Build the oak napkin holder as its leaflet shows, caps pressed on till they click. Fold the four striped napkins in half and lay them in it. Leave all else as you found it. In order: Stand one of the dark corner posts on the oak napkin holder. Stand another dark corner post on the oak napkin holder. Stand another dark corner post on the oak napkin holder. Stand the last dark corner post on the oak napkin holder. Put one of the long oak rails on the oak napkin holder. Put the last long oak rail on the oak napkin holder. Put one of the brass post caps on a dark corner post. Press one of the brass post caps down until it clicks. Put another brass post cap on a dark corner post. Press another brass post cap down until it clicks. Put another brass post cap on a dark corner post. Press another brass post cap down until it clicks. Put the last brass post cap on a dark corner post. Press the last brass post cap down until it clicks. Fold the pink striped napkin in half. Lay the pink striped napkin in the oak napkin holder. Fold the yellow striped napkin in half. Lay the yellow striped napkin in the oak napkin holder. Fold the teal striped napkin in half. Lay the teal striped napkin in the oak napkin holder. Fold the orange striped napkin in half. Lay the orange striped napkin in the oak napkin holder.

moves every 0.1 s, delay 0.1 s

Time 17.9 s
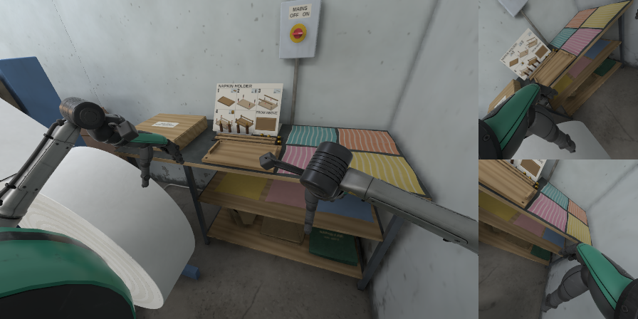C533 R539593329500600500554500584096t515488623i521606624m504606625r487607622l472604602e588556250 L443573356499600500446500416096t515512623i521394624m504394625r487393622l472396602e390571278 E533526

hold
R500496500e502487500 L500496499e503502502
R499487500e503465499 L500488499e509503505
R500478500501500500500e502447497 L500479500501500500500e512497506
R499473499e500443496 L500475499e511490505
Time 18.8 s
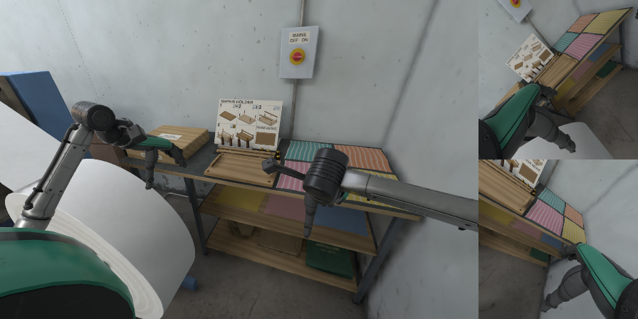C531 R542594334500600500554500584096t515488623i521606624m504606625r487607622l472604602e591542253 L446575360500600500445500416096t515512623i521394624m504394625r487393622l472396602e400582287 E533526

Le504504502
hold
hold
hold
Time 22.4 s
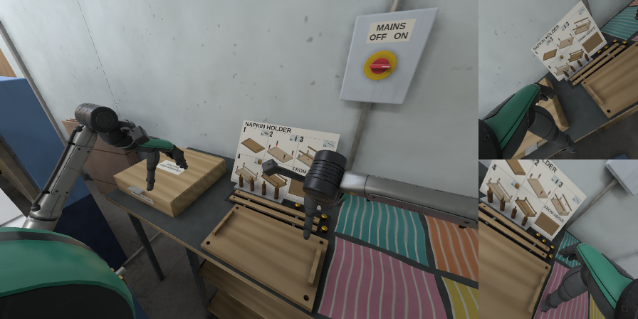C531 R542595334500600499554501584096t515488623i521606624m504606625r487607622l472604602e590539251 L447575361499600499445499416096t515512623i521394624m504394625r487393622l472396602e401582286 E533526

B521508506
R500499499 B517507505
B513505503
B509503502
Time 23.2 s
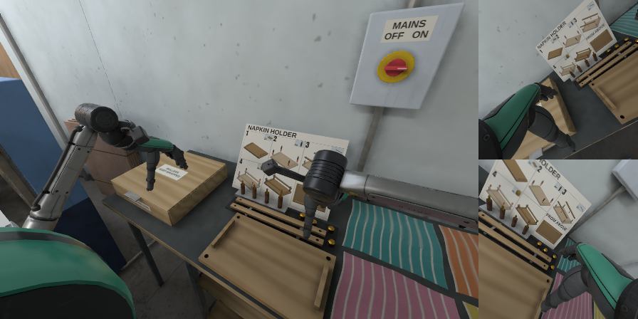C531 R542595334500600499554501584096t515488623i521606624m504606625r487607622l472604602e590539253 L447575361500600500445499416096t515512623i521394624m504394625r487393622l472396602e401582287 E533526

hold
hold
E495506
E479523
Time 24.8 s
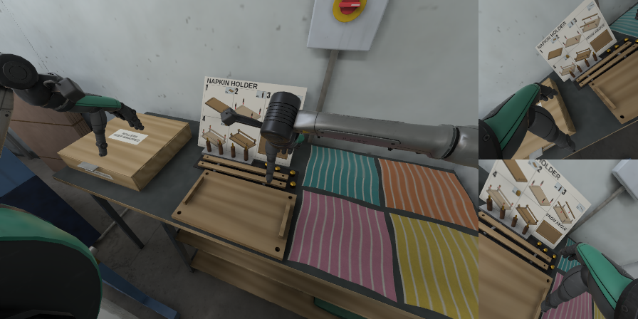C543 R521590342500600499537501593096t515488623i521606624m504606625r487607622l472604602e584534271 L423571350500600500462499407096t515512623i521394624m504394625r487393622l472396602e392578269 E522538

Li502500500r501552487l503537506
Lm502500500r502563458l507561486
Li502500500r502544447l507556457
Lr502516459l505528452
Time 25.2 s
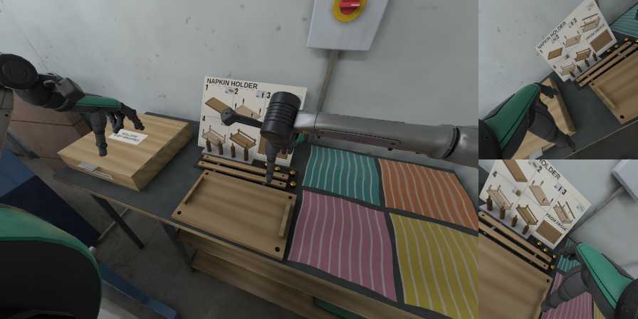C543 R521590342500600499537501593096t515488623i521606624m504606625r487607622l472604602e584534271 L423571350500600500462499407096t515512623i523395624m505394625r488444609l474433608e392578269 E522538

Lr501502485l501504470
Lr500500498l500499493
L501500501t500498501i500506501m500503500r500500497l500500498
L503502504t500492501i500511501m500508500l500500498
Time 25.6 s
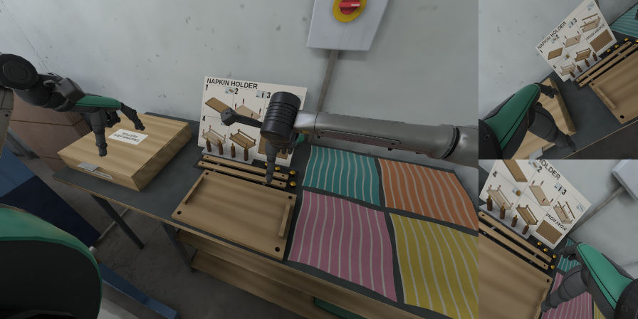C543 R521590342500600499537501593096t515488623i521606624m504606625r487607622l472604602e584534271 L423571350500600500462499407096t515512623i524395624m506394625r490460570l479461562e392578269 E522538

L506505508t500489501i500514501m500512500
L510508514t500488501i500512500m500512500
L514511519t500488500i500511500m500512500
L518514525t500488500i500511500m500512500
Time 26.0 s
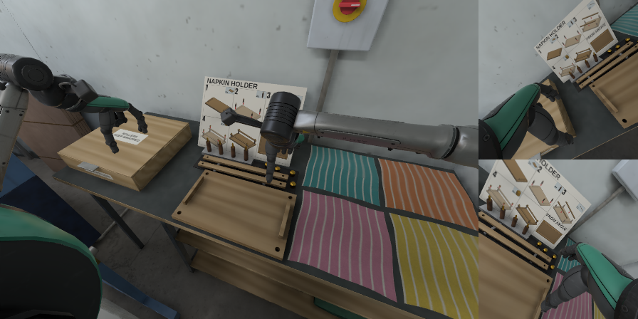C543 R521590342500600500537501593096t515488623i521606624m504606625r487607622l472604602e584534272 L426573354499600499462499407076t515500624i524411626m506407625r490460566l479461559e392577271 E522538

L521517529t500488500i500511500m500512500
L522518531t500488500i500504500m500512500
L522518531t500491500i500505500m500505500
L523518531t500497500m500505500
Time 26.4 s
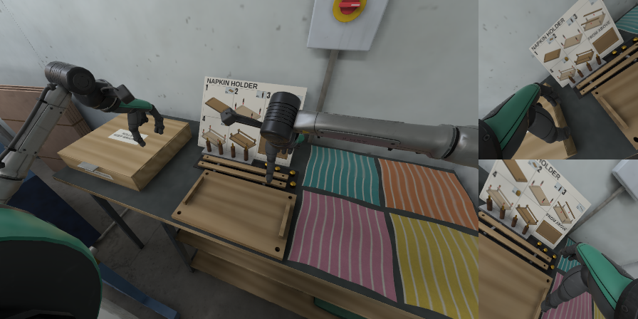C543 R521590342500600500537501593096t515488623i521606624m504606625r487607622l472604602e584534271 L434580366499600499462498407049t515486625i524421626m506421625r490460566l479461559e392572277 E522538

L523518531t500498500
L523518531t500493499i500504499m500505499r500500499
L523518531t500499500i500501500m500501500r500500499
L523518532t500499500r500499500
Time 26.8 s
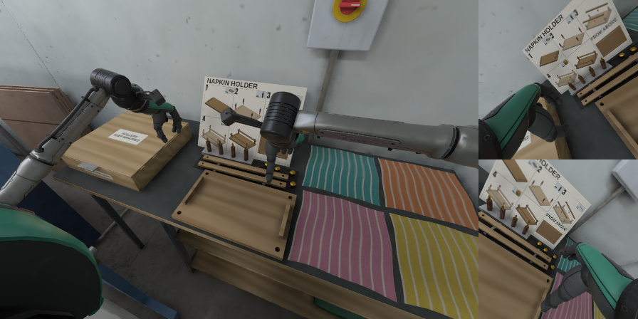C543 R521590342500600500537500593096t515488623i521606624m504606625r487607622l472604602e584534271 L443588379499600499462498407040t515480624i524426625m506426625r490460566l479461559e395569287 E522538

L523518532t500502500r500500501
L524518531
L524518531
L524518531
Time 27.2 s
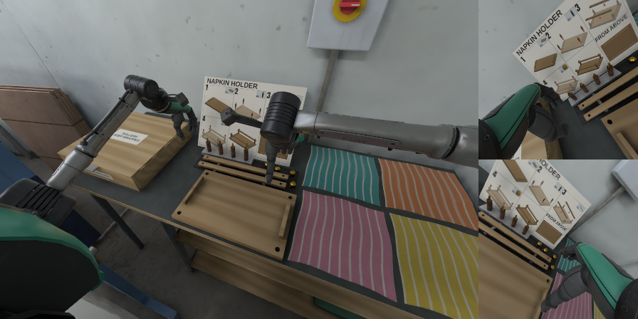C543 R521590342500600500537501593096t515488623i521606624m504606625r487607622l472604602e584534271 L452596391499600498463498407041t515481624i524425626m506425625r490460567l479461559e407572296 E522538

L523517531r500500499
L521515527
L517512522
L513509517502500500500
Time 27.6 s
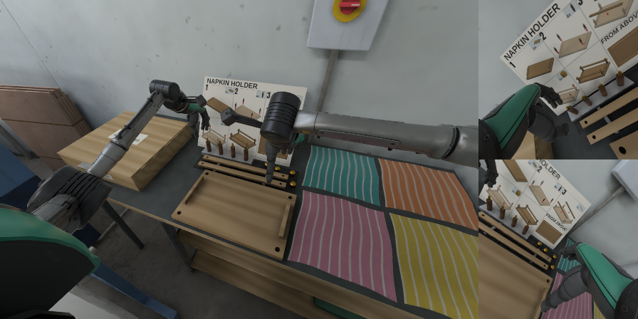C543 R521590342500600500537501593096t515488623i521606624m504606625r487607622l472604602e584534271 L460602402500600498462498407041t515481624i524425626m506425625r490460566l479461559e420572305 E522538

L509507512
L505504506
hold
hold
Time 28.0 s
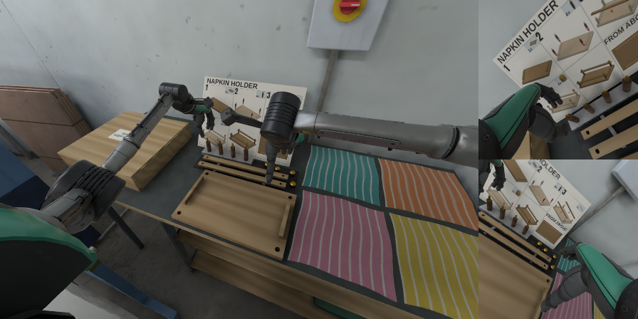C543 R521590342500600499537501593096t515488623i521606624m504606625r487607622l472604602e584534271 L464606407500600500462499407041t515481624i524425626m506425625r490460566l479461559e426572308 E522538

hold
L500505501t500496500i500505500m500505500
L499511503
L499518504t500499500i500501500m500501500
L499521504t500490499i499505499m500504499r500500499l500500499
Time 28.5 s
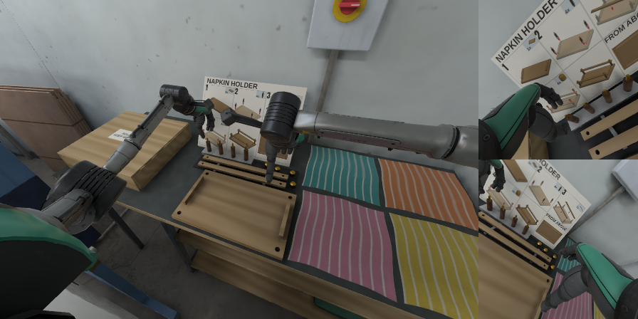C543 R521590342500600499537501593096t515488623i521606624m504606625r487607622l472604602e584534272 L464607408500600500462500407038t515480624i524427626m506427625r490460566l479461559e426572308 E522538

L500524503t500499500i500501500m500501500r500500501l500500501
L500523501t500495499i500504499m500504499r500499500l501500500
L500519500t500503500i500499500m500499500r500500501l500500501
L500516500i500499500
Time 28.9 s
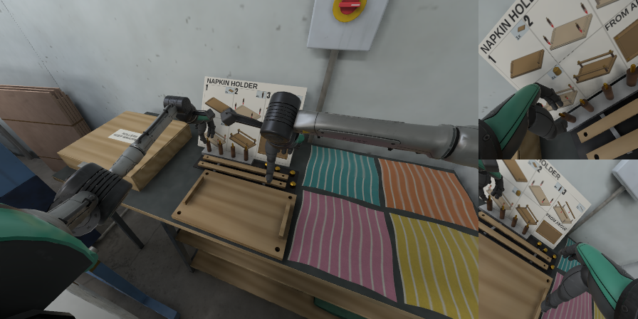C543 R521590342500600499537501593096t515488623i521606624m504606625r487607622l472604602e584534271 L463617409500600500462500407029t515475624i524431625m506431625r490460566l479461560e429574308 E522538

L500512500t500503501
L500508500
L499504500
hold
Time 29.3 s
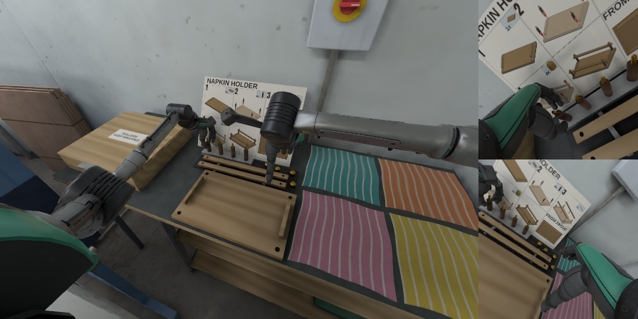C543 R521590342500600499537501593096t515488623i521606624m504606625r487607622l472604602e584534271 L463622409500600500462500407032t515477624i523430625m506430625r490460566l478461560e430575307 E522538

hold
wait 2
L500499497t500497500i500502500m500502500
L500499495t500495499m500501500r500500499
L500500496t501484496i499507498m500507498r500500497l501500498
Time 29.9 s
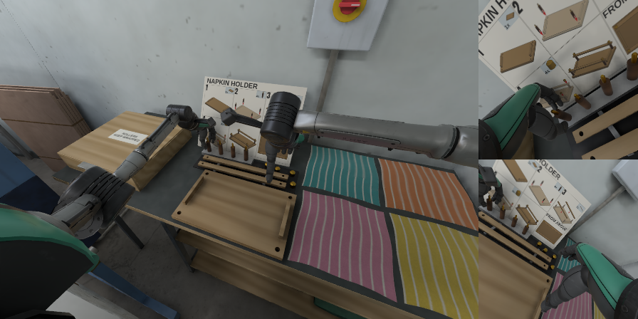C543 R521590342500600499537501593096t515488623i521606624m504606625r487607622l472604602e584534271 L463623409500600500462500407031t515477624i524430625m506430625r490460566l478461560e429576307 E522538

L500500498t500498500i500501500m501500500r500500499l501500500
Lt501489498i500505499m500505499r500500499l500500498
Lt499507502i501498501m500499501r500500502l500500501
Lt499504501m500499501r500500501
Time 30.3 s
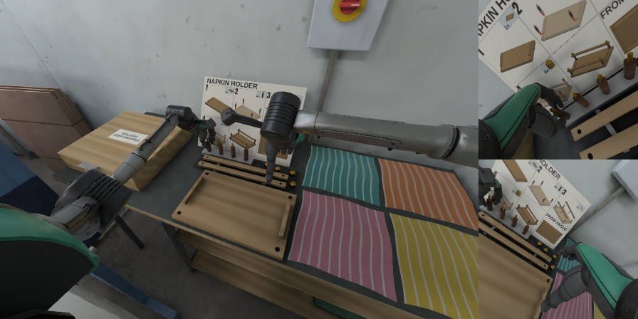C543 R521590342500600499537501593096t515488623i521606624m504606625r487607622l472604602e584534271 L463623408499600500462500407019t516468623i523434625m506433624r490460565l479461559e428576306 E522538

Lt499501502i500502501m500502501
Lt500498501
Lt500496500i500504500m500504500
Lt500495500i500505500m500505500
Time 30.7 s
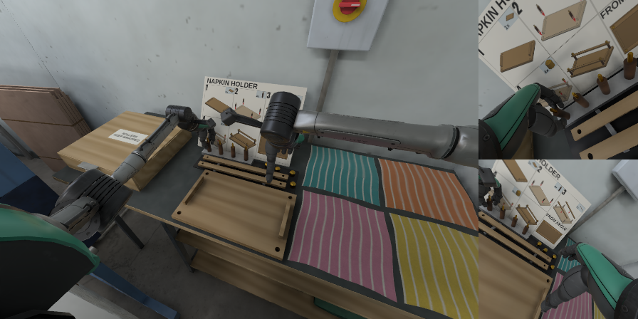C543 R521590342500600499537501593096t515488623i521606624m504606625r487607622l472604602e584534271 L463623408499600500462500407018t515469625i524436625m506435625r490460566l479461560e428576306 E522538

Lt500495500i500505500
Li500505500m500505500
Lt500496498i500502499m500502499
Lt502478491i498510496m499510495r500499498l500500498
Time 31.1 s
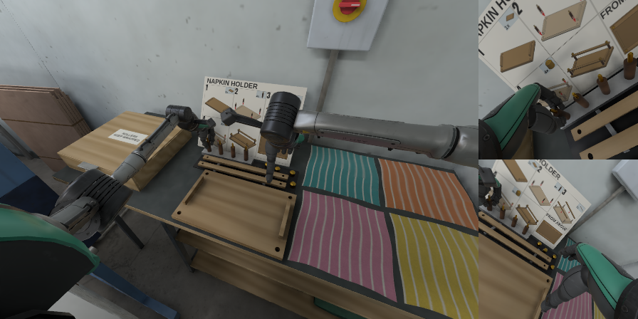C543 R521590342500600499537501593096t515488623i521606624m504606625r487607622l472604602e584534271 L463623408500600500462500407012t515467625i524440626m506439626r490460566l479461560e428576306 E522538

Lt505462480i497517492m499517490r500500497
Lt506456474i496521490m499521488l501500497
Lt506459475r500500497l501499497
Lt505465481i495517493r500500497
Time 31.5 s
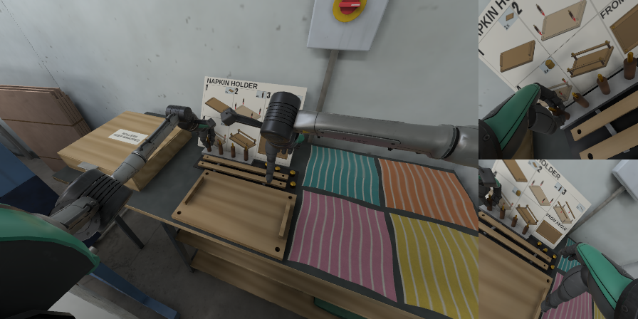C543 R521590342500600499537501593096t515488623i521606624m504606625r487607622l472604602e584534271 L463623408499600500462500407006t516462623i525443624m505438625r490460563l479461558e428576306 E522538

Lt502478489i497503499r500500497l501500498
Lt501481491r500500497l500500498
Li497504498l500500498
Lt501481491r500499497l500500498
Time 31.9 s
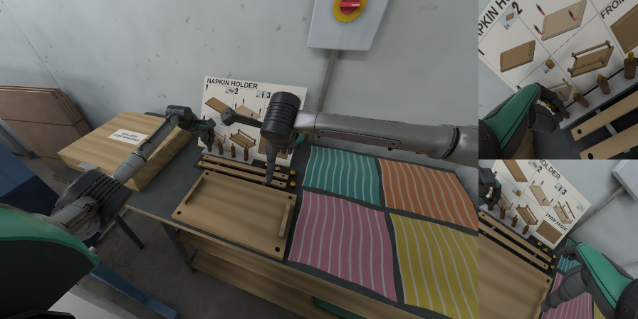C543 R521590342500600499537501593096t515488623i521606624m504606625r487607622l472604602e584534271 L463623408499600500462500407000t516456621i524449623m502435626r491460560l479460555e428576306 E522538

Lt500487494i499503499m503518492r500500499
Lt500497499i500501500m501504499r500500501l500500501
Lt500501500i500499500m500499500
Lt501501500i500498500
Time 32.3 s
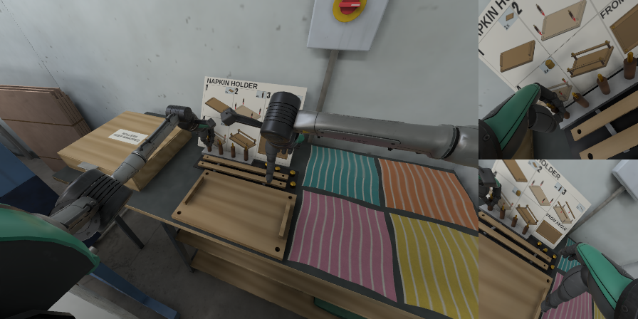C543 R521590342500600499537501593096t515488623i521606624m504606625r487607622l472604602e584534271 L463623408499600500462500407000t516456622i524449623m502434627r491460558l479460553e428576306 E522538

Lt501502500i500497500m500500499
Lt501502500i501497500m500500499
Lt501510501i501490502m501496499r500500502l500500501
Lt500513502i501484503m503494499r500500503l500500502
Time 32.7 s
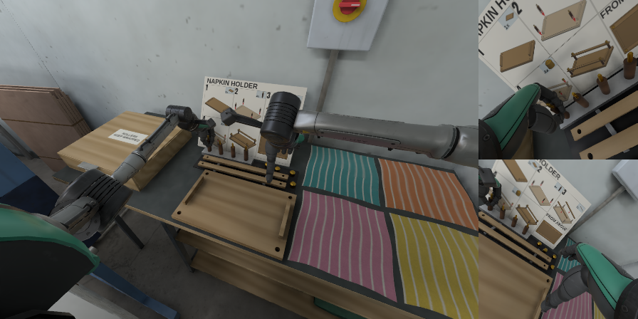C543 R521590342500600499537501593096t515488623i521606624m504606625r487607622l472604602e584534271 L463623408499600500462500407004t515458622i524448622m501431627r491460560l479460554e428576306 E522538

Lt499513502i501482503m503495498r500500504l500500503
Lt499509501i499490501m504499499r499499503
Li499498501m502503500r499500502
Li499502500m502505500r500500502l500500502
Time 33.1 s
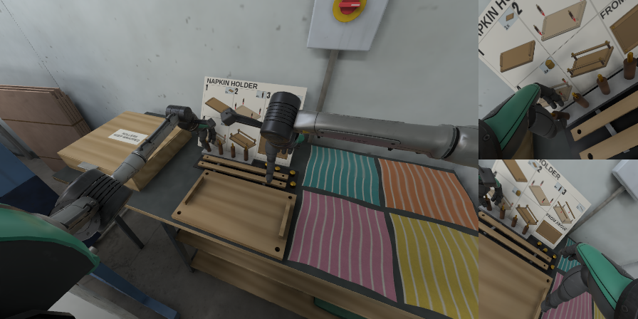C543 R521590342500600499537501593096t515488623i521606624m504606625r487607622l472604602e584534271 L463623408500600500462500407027t515471624i525431625m504426625r491460563l478460557e428576306 E522538

Lt500501501i499502500m501505500r500500502
hold
hold
Ll501501501
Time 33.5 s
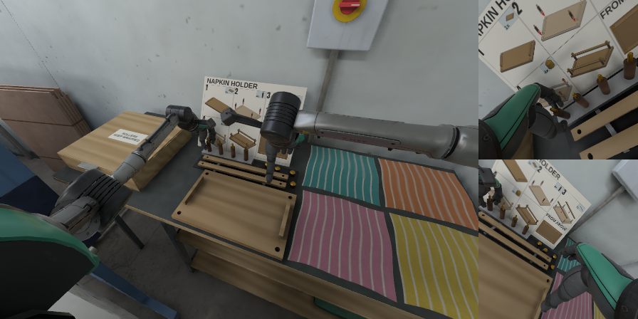C543 R521590342500600499537501593096t515488623i521606624m504606625r487607622l472604602e584534271 L463623408500600500462500407028t515474624i524432625m507431625r490460566l478460559e428576306 E522538

hold
hold
Lt500495500i500504500m500504500
Lt500494500i500505500m500505500
Lt500494500
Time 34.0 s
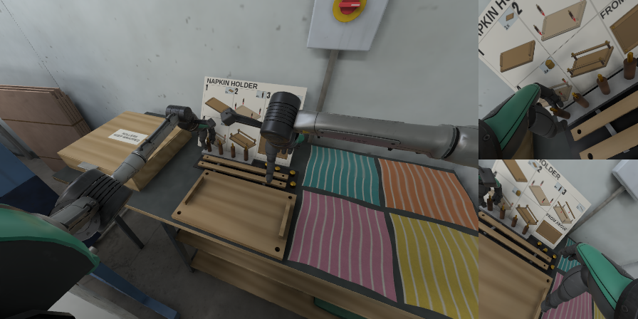C543 R521590342500600499537501593096t515488623i521606624m504606625r487607622l472604602e584534271 L463623408500600500462500407024t515472625i524433625m507433625r490460566l479461560e428576306 E522538

Lt500495500i500505500m500505500
Lt500498499i500503500m500502500
Lt500495498m500502499r500500499l500500499
Lt501490497i499504499m499504499r500500497l500500498
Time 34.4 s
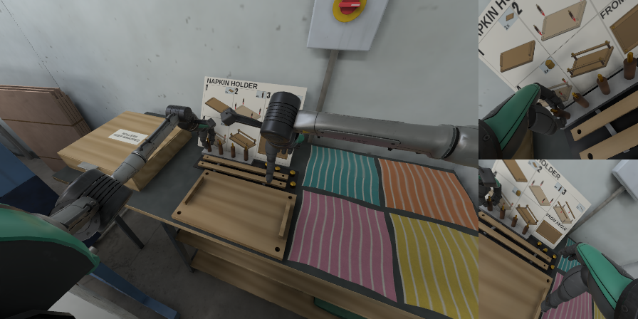C543 R521590342500600499537501593096t515488623i521606624m504606625r487607622l472604602e584534271 L463623408499600500462500407014t515467625i524438625m507438625r490460566l479461560e428576306 E522538

Lt501485496i499506498m499506498l501500497
Lt501487497i499507498r500500497
Li499508497m500506497r500500497l501499497
Lm500507497r500500497
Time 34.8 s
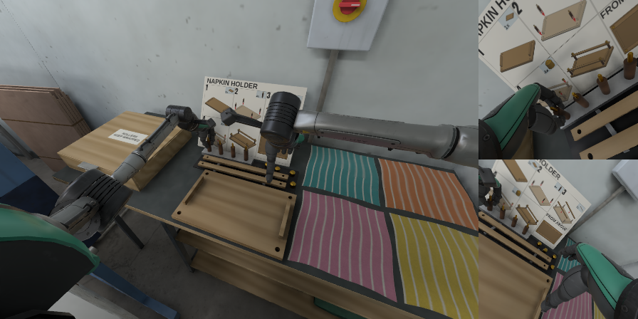C543 R521590342500600499537501593096t515488623i521606624m504606625r487607622l472604602e584534271 L463623408499600500462500407010t515464624i524438625m506439625r490460563l479461557e428576306 E522538

Lm500506497r500500497l500500498
Lm500505498r500500497l500500498
L500499500
R503500499500498500500 L500497500t501489496i499506498r500499497l500499498
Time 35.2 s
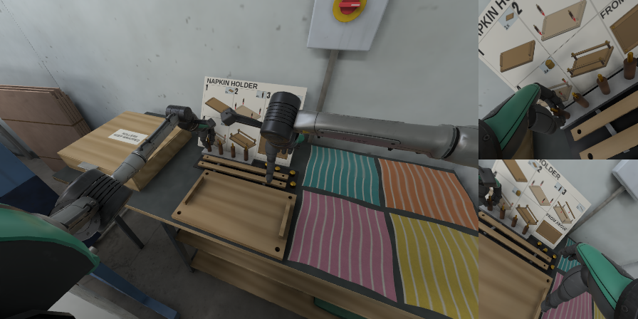C543 R521590342500600499537501593096t515488623i521606624m504606625r487607622l472604602e584534271 L463623408499600500462500407010t515465624i524439625m506440624r490460559l479460554e428576306 E522538

R507500498500496500500 L500494500l500499498
R510499497500494500500 L500491499
R513499497500492500500 L500488499r499499499l500499499
R517500496500490500500 L500485498t502488496i499507498l500499499
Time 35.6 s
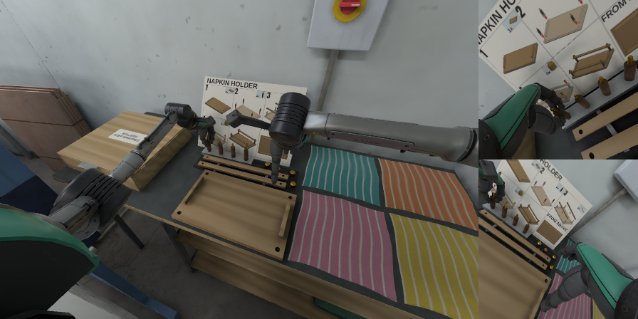C543 R524590341500600499531501595096t515488623i521606624m504606625r487607622l472604602e587534270 L463620408499600500462500407010t515465624i524439625m506440625r490459557l479459552e428576306 E522538

R519500496500489500500 L500481496r500499499
R520500496500488500500 L500479489r500498499
R520499496500488500500 L500480481i498507498
R520500495500488500500 L502487471
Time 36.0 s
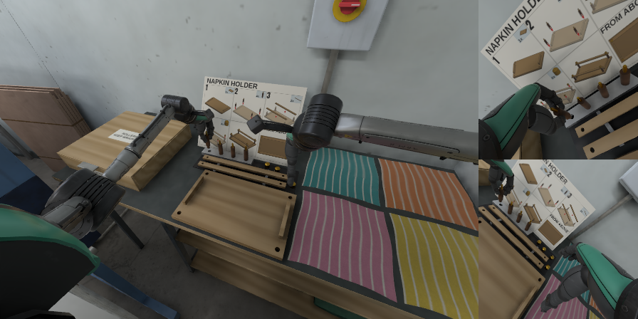C543 R532590339500600500515500599096t515488623i521606624m504606625r487607622l472604602e595534264 L463613405499600500463500407010t515465624i524439625m506440625r490457556l478458551e425575305 E522538

R520500495500488500500 L503494462499500499500
R520500495500488500500 L503499457
R520499495500488500500 L503500457
R519500495500488500500 L504501458
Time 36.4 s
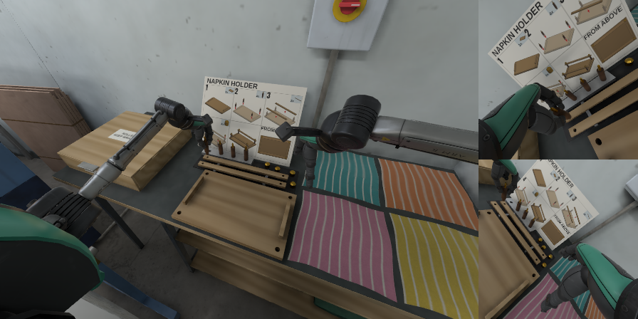C543 R540590338500600500498500600096t515488623i521606624m504606625r487607622l472604602e604534257 L464610390500600501463500407010t515465624i524439625m506440625r490457556l478458551e415579297 E522538

R520500496500488500500 L505501458
R520500496500488500500 L504500457
R520499496500488500500 L503500458
R520500495500488500500 L500500459e477494478
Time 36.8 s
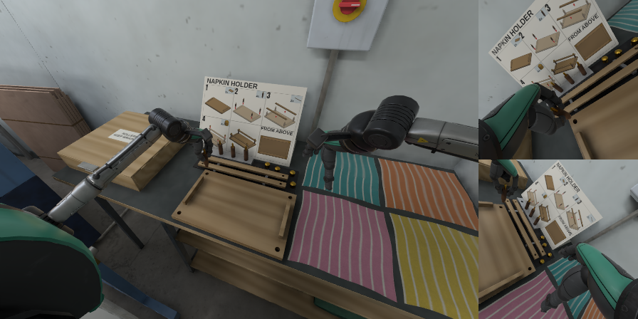C543 R547590336500600500483500599096t515488623i521606624m504606625r487607622l472604602e610534249 L466610375500600501463501407010t515465624i524439625m506440625r490457556l478458551e405580287 E522538

R520500495500488500500 L495501461
R520500495500488500500 L490501466
R520500496500488500500 L487501469
R518500496499488500500e506494489 L484501471
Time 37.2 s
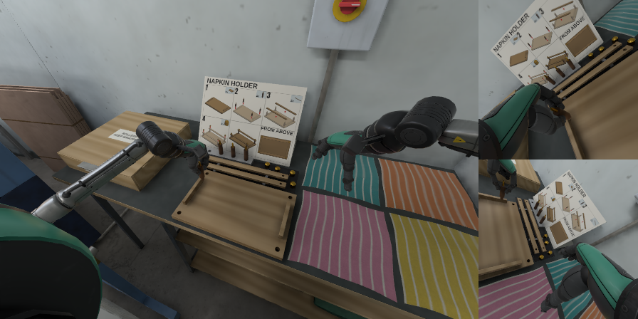C543 R556590334500600500464500593096t515488623i521606624m504606625r487607622l472604602e614535243 L464610358500600501462501407010t515465624i524439625m506440625r490457556l478458551e396577277 E522538

R516500496499489500500e503476492 L483502471
R511499498500494500500e501476495 L483502472
R505499499 L485501475
L490501485
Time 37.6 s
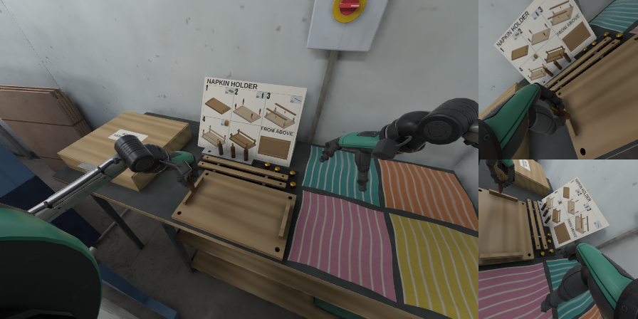C543 R562590333500600500453500588096t515488623i521606624m504606625r487607622l472604602e616529239 L457611346500600501462501407010t515465624i524439625m506440625r490457556l478458551e389575265 E522538

hold
hold
hold
L498500497
